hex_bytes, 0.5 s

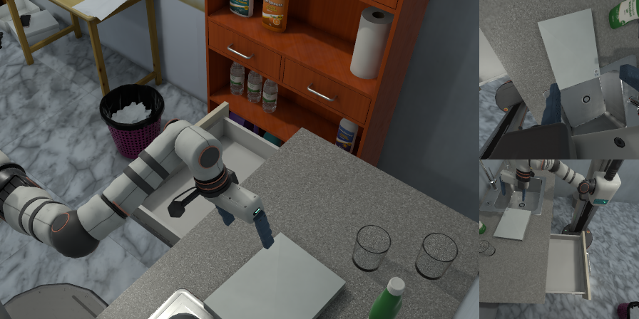R 2 885 652, 28 96 -3, 72 -22 -66, 96. Camera 2035, 2 73 68, 100 -2 0

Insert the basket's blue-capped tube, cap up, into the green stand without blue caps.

7B9B92C505177E58DC000
